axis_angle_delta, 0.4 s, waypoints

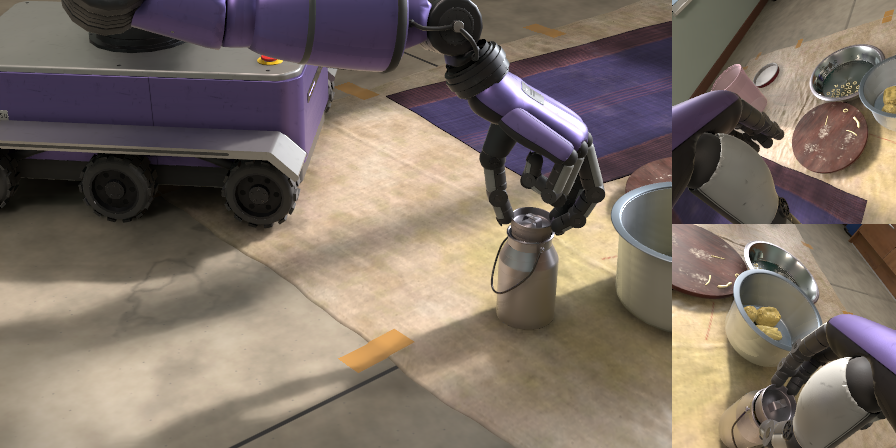R 748 -488 187, -4 0 -100, 100 0 -5, 54, tips 27 42 217, 42 121 219, 11 123 219, -18 74 98, -39 74 89. L 774 -34 445, 0 0 -100, -100 0 0, 168, tips 26 18 216, 37 -182 218, 7 -183 219, -22 -184 213, -49 -181 180. Camera 676 -2007 1014, -13 86 -49, 99 14 -3

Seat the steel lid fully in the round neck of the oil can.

right position: -0.3 0.1 -0.4; rotation: 0.11 -0.99 -0.01 2.6; gripper: 3.9; thumb: 0.3 3.5 -0.9; index: -0.3 -1.8 -0.4; middle: 0.0 -1.7 -0.5; ring: 0.0 0.0 0.0; little: 0.1 -0.1 0.0
left position: 0.0 0.0 0.0; rotation: -0.49 -0.87 0.03 0.1
